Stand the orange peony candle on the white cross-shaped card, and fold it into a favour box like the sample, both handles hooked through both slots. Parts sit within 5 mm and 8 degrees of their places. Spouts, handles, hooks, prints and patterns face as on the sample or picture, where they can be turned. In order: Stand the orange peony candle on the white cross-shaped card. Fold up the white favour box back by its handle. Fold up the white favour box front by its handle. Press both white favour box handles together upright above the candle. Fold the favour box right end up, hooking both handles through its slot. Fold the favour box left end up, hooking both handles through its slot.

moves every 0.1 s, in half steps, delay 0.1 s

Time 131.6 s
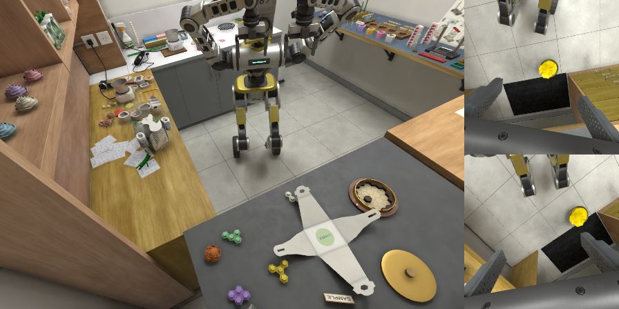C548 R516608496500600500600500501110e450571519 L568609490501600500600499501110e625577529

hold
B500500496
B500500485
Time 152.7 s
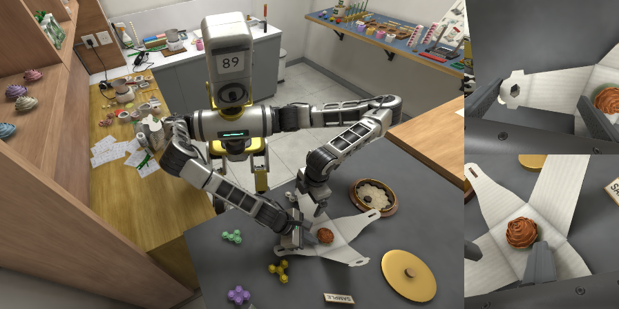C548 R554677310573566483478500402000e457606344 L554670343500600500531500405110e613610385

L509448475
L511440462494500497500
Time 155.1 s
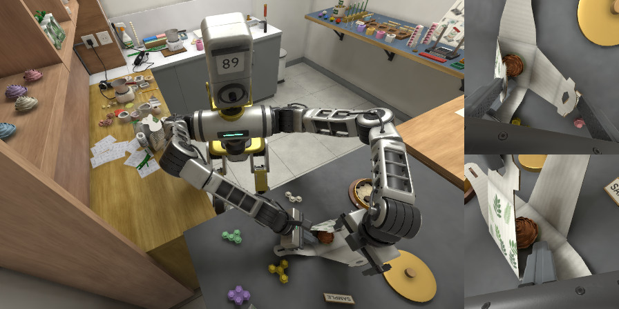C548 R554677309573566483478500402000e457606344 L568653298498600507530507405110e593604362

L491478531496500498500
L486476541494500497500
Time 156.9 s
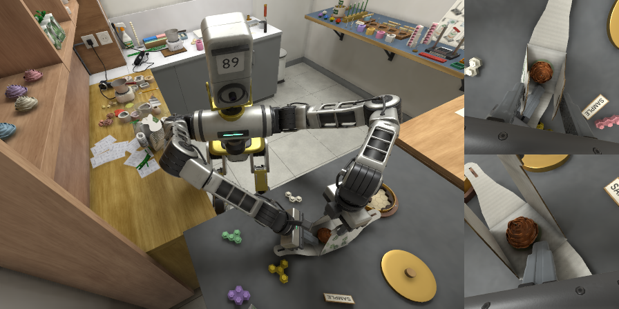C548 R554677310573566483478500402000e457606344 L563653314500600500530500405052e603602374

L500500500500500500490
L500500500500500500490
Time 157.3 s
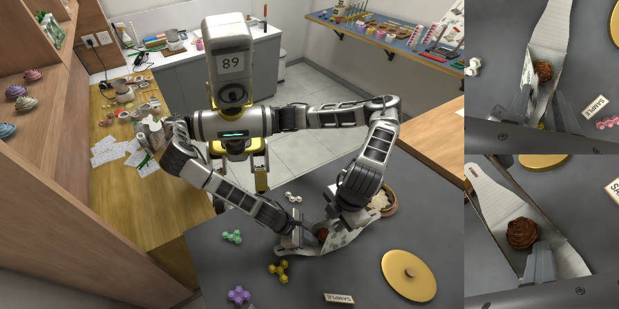C548 R554677310573566483478500402000e457606344 L563653314500600500530500405031e603603374

L501500499500500500490
L500500500500500500490
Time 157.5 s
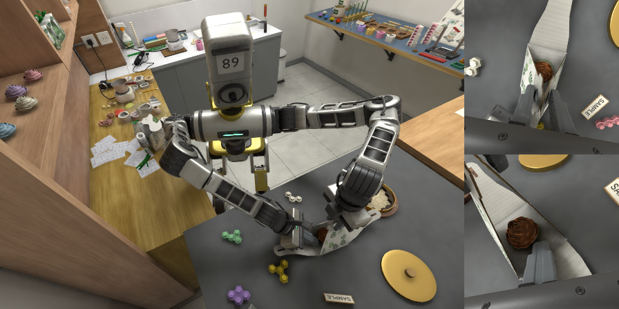C548 R554677310573566483478500402000e457606344 L563653314500600500530500405021e603603374

L500502500
L500502500500500500503
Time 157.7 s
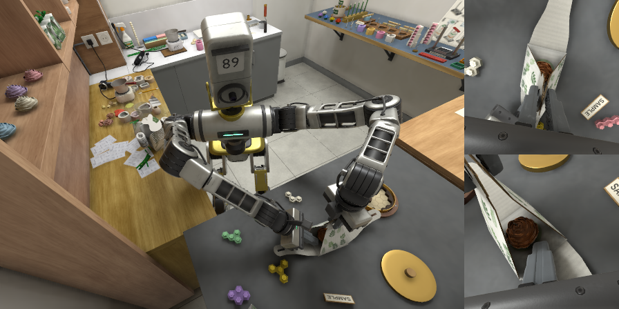C548 R554677310573566483478500402000e457606344 L563653314500600500530500405013e603603374

hold
hold
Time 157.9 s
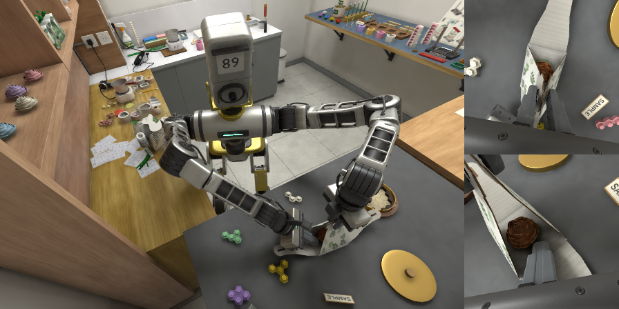C548 R554677310573566483478500402000e457606344 L563653315500600500530500405016e603603374

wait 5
L501502499
hold
hold
L501504499
R499508501 L501504499500500500492
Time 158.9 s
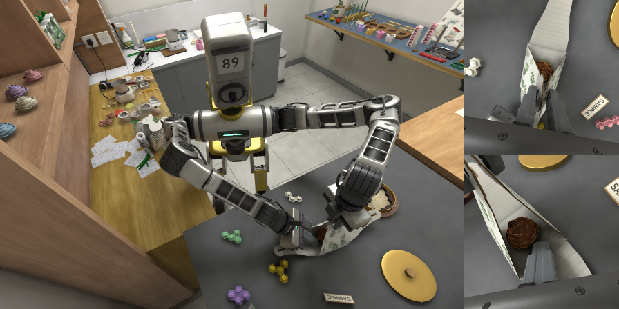C548 R554677310573566483478500402000e457606344 L563653314500600500530500405016e603603374

R494500500 L500504500500500500492
R489486500 L500504500
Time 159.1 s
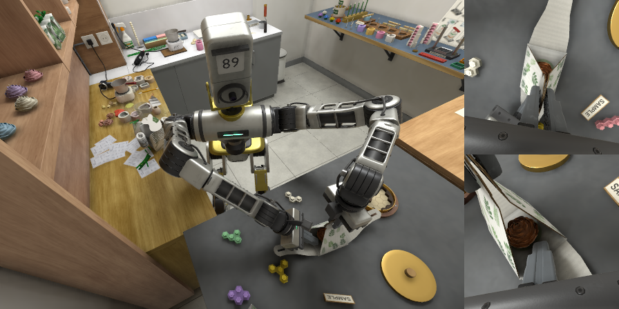C548 R554677309573566484478500402000e457606344 L563653314500600500530500405007e603603374

R476462495 L499502499500500500495
R462444489501498504500
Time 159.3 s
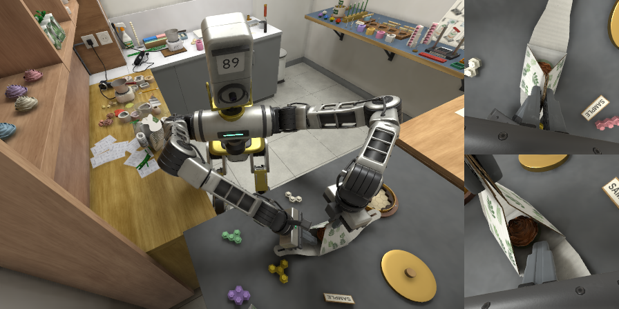C548 R553675309573567484479500402000e456605344 L563654314500600500530500405003e604603374

R440448483501494513500e460458513
R420460483502490520500
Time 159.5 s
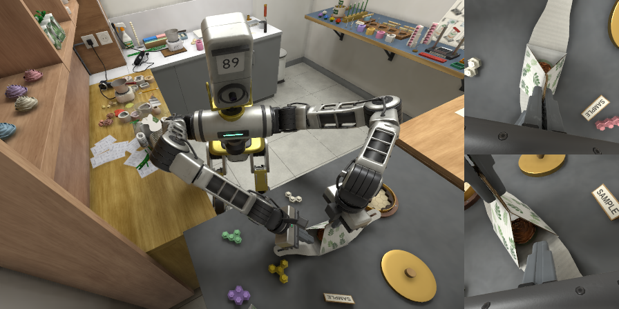C548 R549670308572568485479500402000e452601345 L563654314500600500530500405003e603603374

R409472480504488524500 L500500500
R404478478504488527500
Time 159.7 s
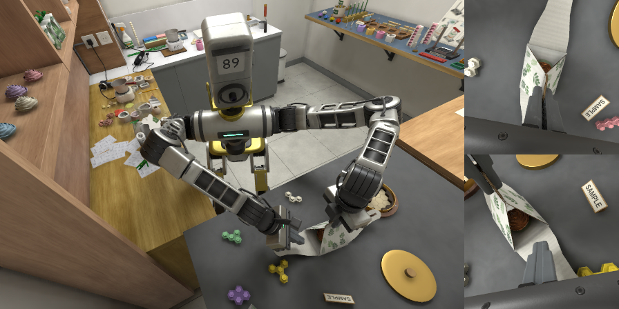C548 R538665306566574489484499401000e447596347 L563654314500600500530500405003e603603374

R406480479504488527500
R410482481505488526500
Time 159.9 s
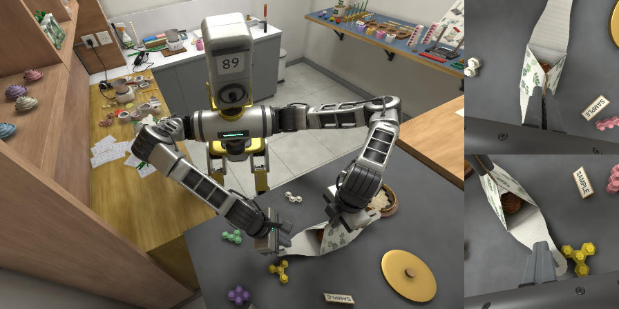C548 R528663304558581492488499401000e442594348 L563654314500600500530500405003e603603374

R428492483504490521500
R451508489502492517500
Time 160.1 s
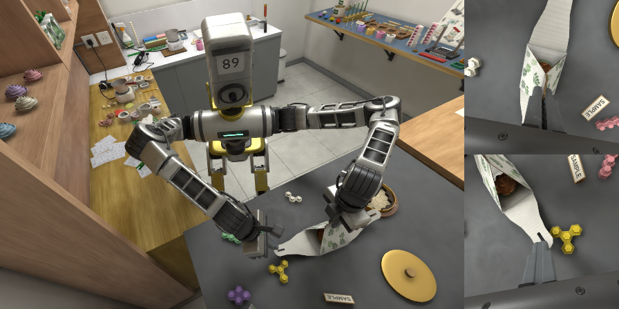C548 R518661301551586496492500400000e438593348 L563654314500600500530500405003e603603374

R480530497501496510500
R506544503500498506500
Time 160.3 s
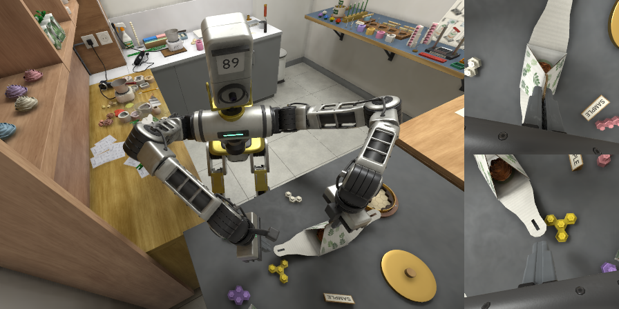C548 R514662301547588498495500400000e437593348 L563654314500600500530500405003e603603374

R517546506
R517536506
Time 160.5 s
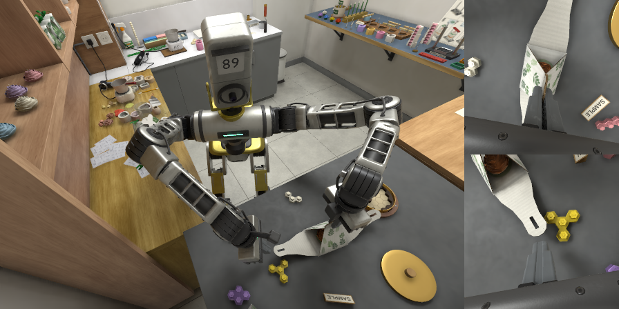C548 R515667301545589498496500400000e438595347 L563654314500600500530500405003e603603374

R515520505
R515504505
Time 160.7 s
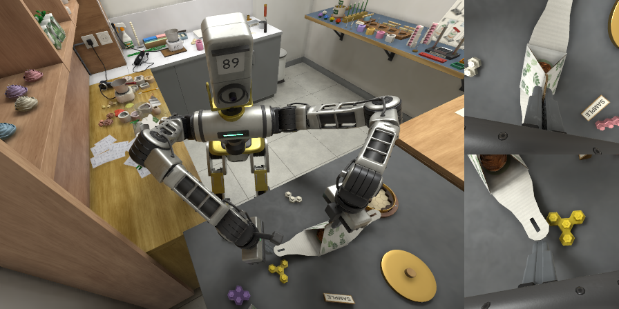C548 R517671302545589498496500400000e440596346 L563654314500600500530500405003e603603374

R513490505
R511480503
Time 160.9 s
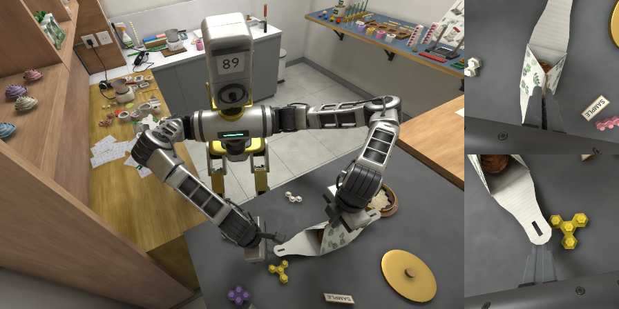C548 R518671302545589498496500400000e441597346 L563654314500600500530500405003e603603374

R516464502499500493500
R524452505499500484500
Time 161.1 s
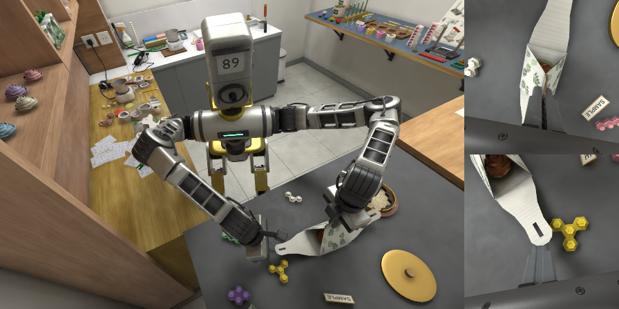C548 R519669302545589498495500400000e442596347 L563654314500600500530500405003e603603374

R537444509500500480500
R548442512501500477500
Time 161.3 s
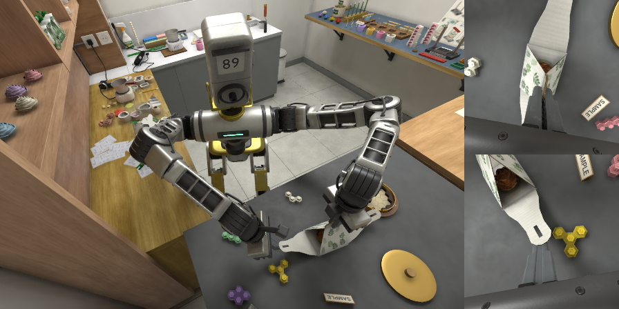C548 R523662303552586498496500400000e440595347 L563654314500600500530500405003e603603374

R558448514499500473500
R562456516498500472500
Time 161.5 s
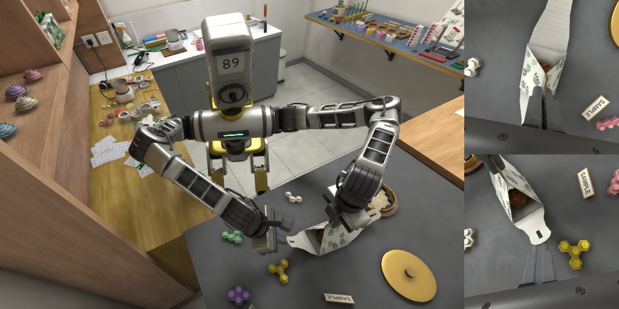C548 R528656304559581497495500400000e440594347 L563654314500600500530500405003e603603374

R566468520499500470500
R569476523499500470500
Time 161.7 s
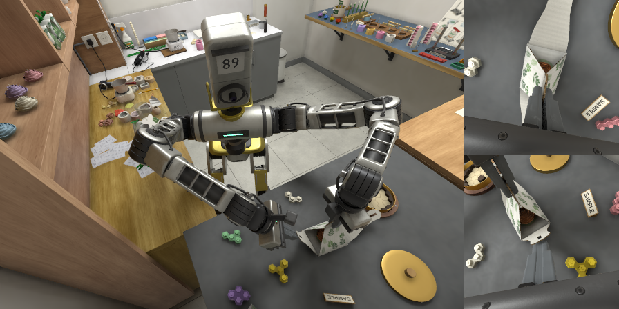C548 R534653306565576497495500400000e439595347 L563654314500600500530500405003e603603374

R572486523498500469500
R570492521499500470500
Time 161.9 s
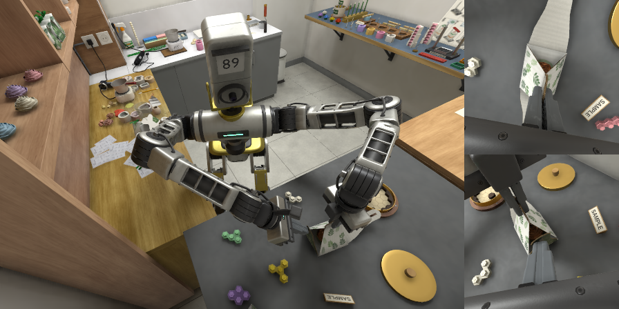C548 R541650308573568497495500400000e440597346 L563654314500600500530500405003e603603374

R556500515500500480500
R541504511499500490500
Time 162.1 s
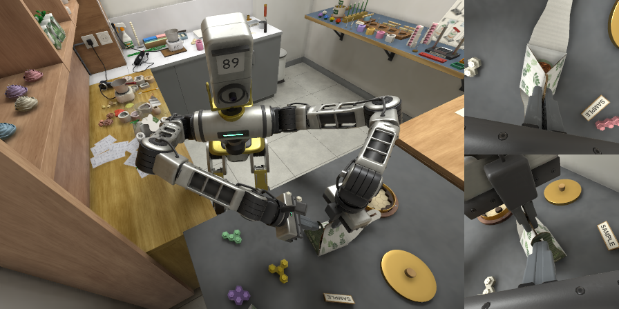C548 R550649311582558497495501400000e442601344 L563654314500600500530500405003e603603374

R528504509
R521506508
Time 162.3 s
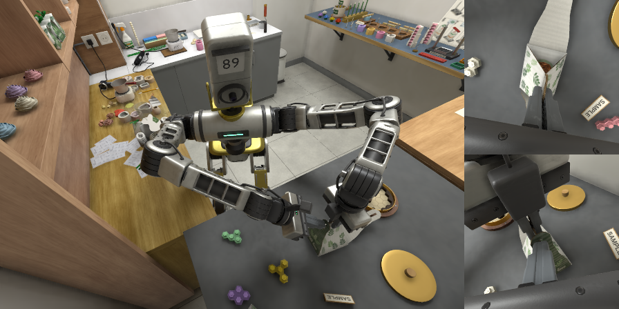C548 R554649312583556496496500400000e444603343 L563654314500600500530500405003e603603374

R517506506
R515506505
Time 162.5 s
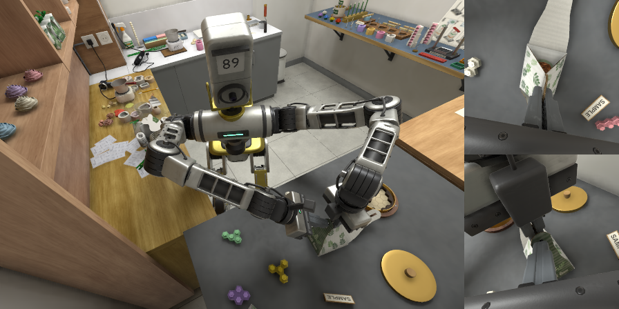C548 R557650313583556496495500400000e446603343 L563654314500600500530500405003e603603374

hold
hold
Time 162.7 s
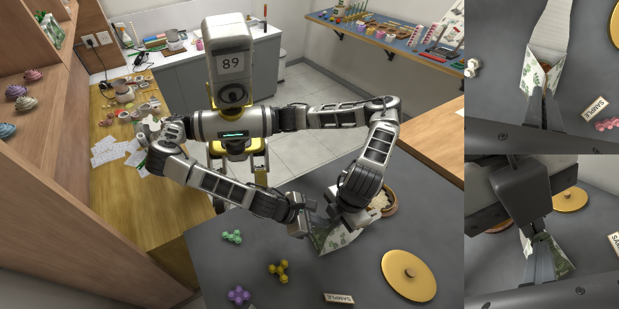C548 R557650313583556496495500400000e447603343 L564654314500600500531500405003e604603374

R507506504 L494500500
hold
R507504504 L494500500500502500510
R503504503
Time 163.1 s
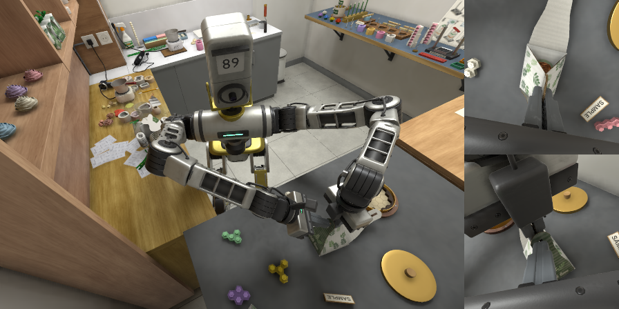C548 R557650313583555496495500400000e447603343 L564654314500600500531500405003e604603374

R499502501 L496500501
L510498504
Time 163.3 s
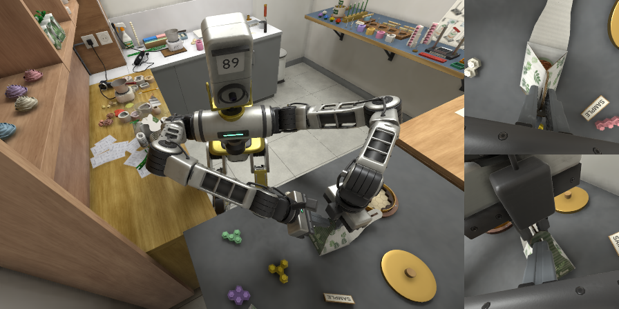C548 R558650313583556496495500400000e448603343 L563654314500600500530500405013e604603374

L525496509
L551494515
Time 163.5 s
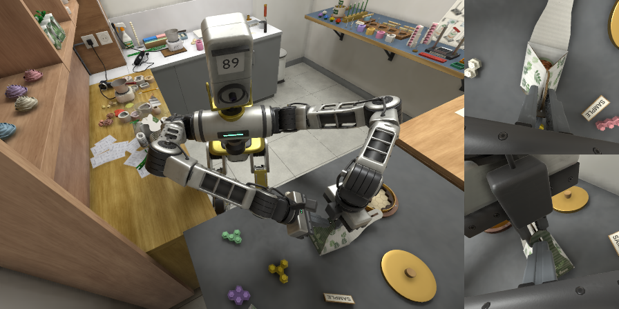C548 R557650313583556496496500400000e447603343 L564654315500600500530500405013e604603375

L570494521498500504500
L584500527498500510500
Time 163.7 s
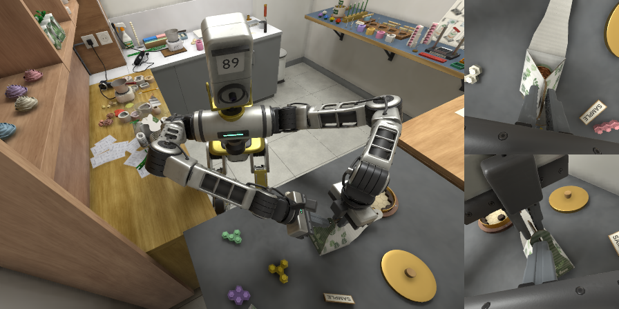C548 R557650313583556496496500400000e447603343 L567653316500600500530500404013e607605378

L591508529497500514500
L594512529494500517500
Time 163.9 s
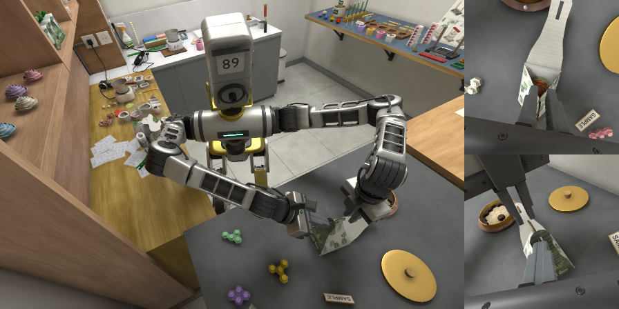C548 R557650313583556496496500400000e447603343 L578653319496600499530500405013e612609384

L594514529493500518500
L591516529494500520500
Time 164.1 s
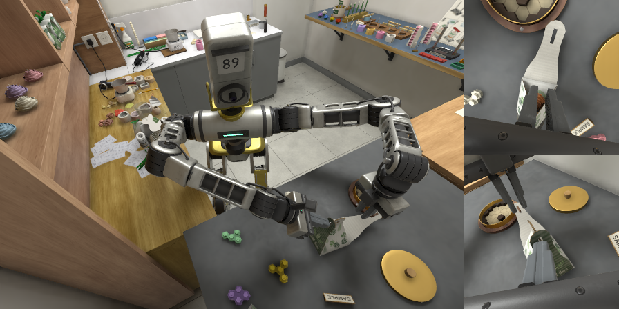C548 R557650313583556496496500400000e447603343 L586654321492600498530500405013e616615391

L590516527495500518500
L581522524494500517500
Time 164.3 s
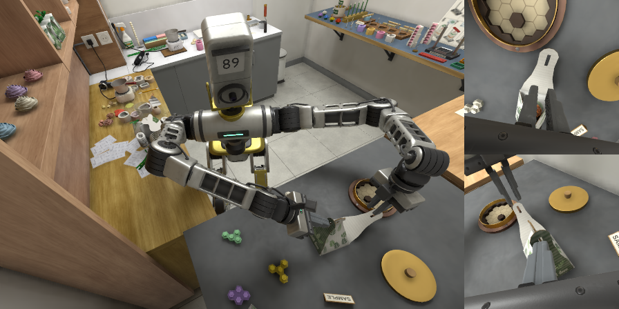C548 R557650313583556496496500400000e447603343 L598656325482598494530500405013e619622397

L566530523495500515500
L537542512498500510500
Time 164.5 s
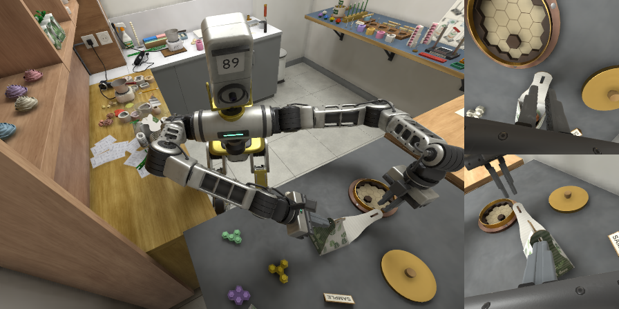C548 R557650313583556496496500400000e447603343 L606657328477597493530500404013e621626402

L507552502
L490552496500498500500
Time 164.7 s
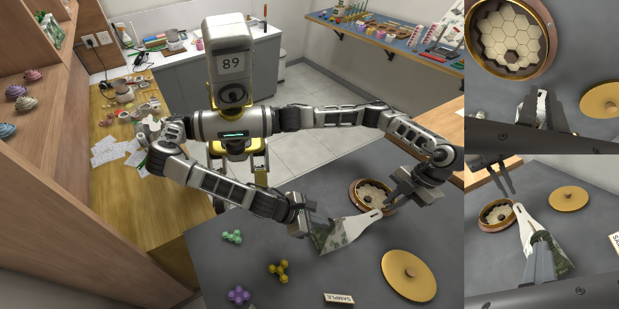C548 R557650313583556496496500400000e447603343 L612662330471595491530500404013e621629404

L486542497
L485522495
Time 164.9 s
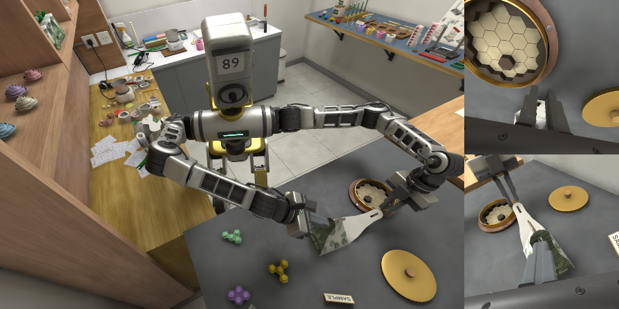C548 R557650313583556496495500400000e447603343 L611668329471595491530500405013e621631405

L483504494
L485490495
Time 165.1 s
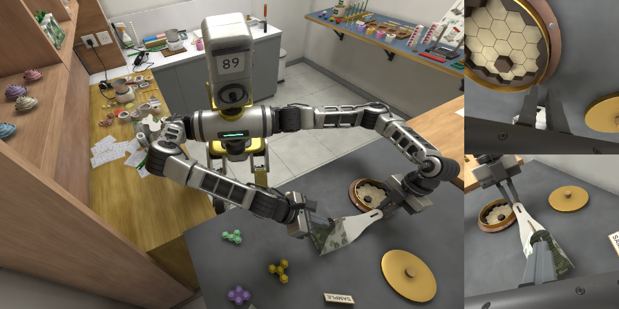C548 R557650313583556496496500400000e447603343 L610671329471595491530500405013e621631405

L489480497
L483466494499500501500
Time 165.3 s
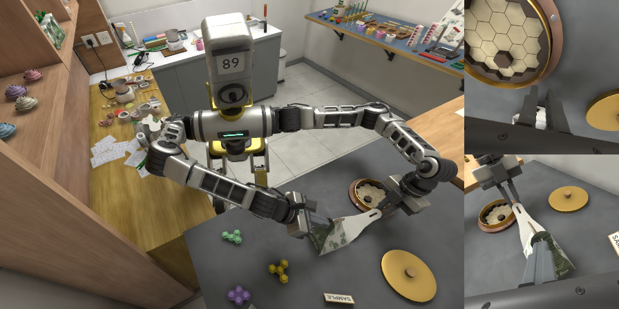C548 R557650313583556496495500400000e447603343 L608671329471595491530500405013e621631405

L475452491498500504500
L463444488497500506500
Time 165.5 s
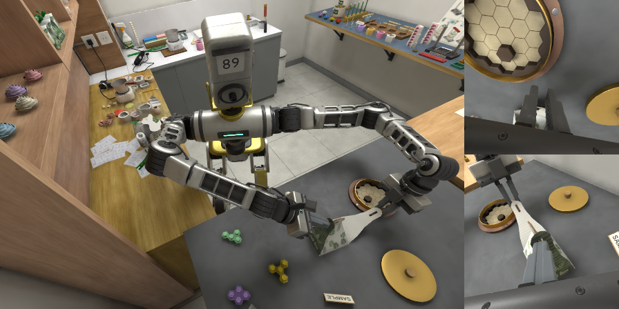C548 R557650313583556496496500400000e447603343 L606667328470595490530500405013e621630404

L452440485497500506500
L442444483498502507500
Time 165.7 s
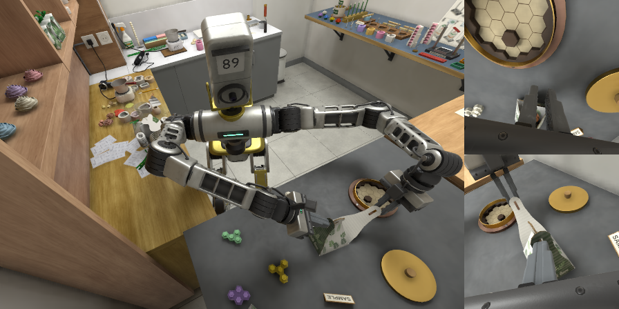C548 R557650313583556496496500400000e447603343 L603661327469594490530500405013e621628402

L437454480500502506500e491464473
L433466479498500507500
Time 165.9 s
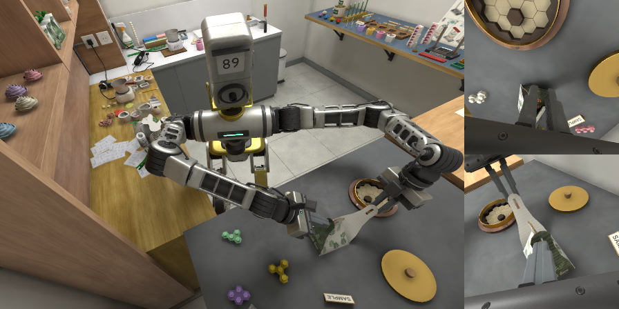C548 R557650313583556496496500400000e447603343 L596654325466594489530500405013e620625400

L431474477
L431488477498500507500
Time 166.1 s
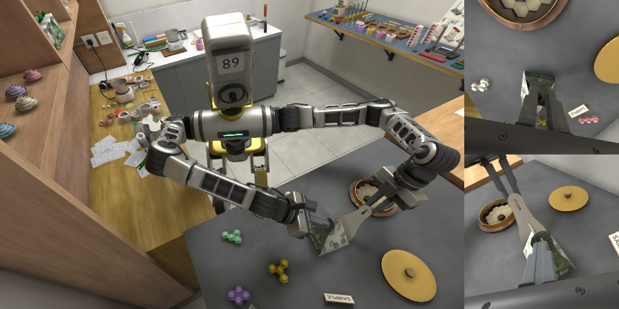C548 R557650313583556496496500400000e447603343 L591651323465593489530500404013e619621397

L431496477
L445500483
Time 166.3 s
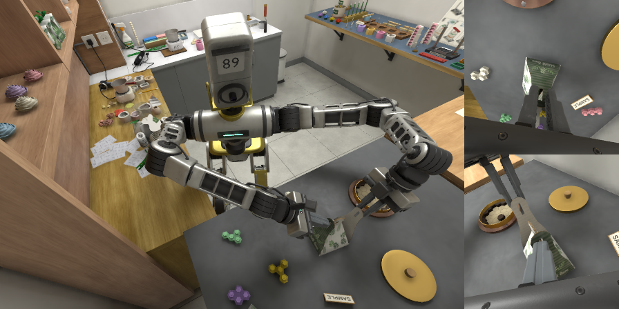C548 R557650313583556496496500400000e447603343 L581649320463592488530500405013e618619394

L461504488499500501500
L473506492
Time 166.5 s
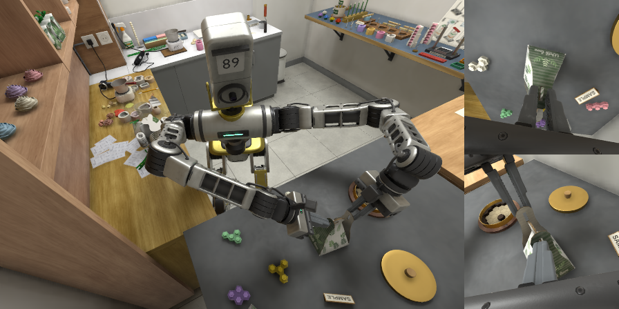C548 R557650313583556496496500400000e447603343 L575649318462592488530500405013e617617391

L480506494
L483506494
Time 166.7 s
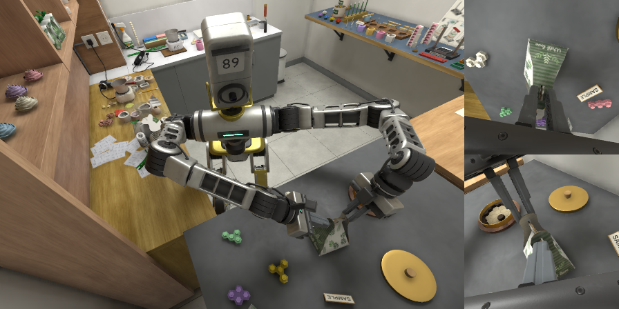C548 R557650313583556496496500400000e447603343 L573649317461591488530500405013e616617390

L485506495
L489504497
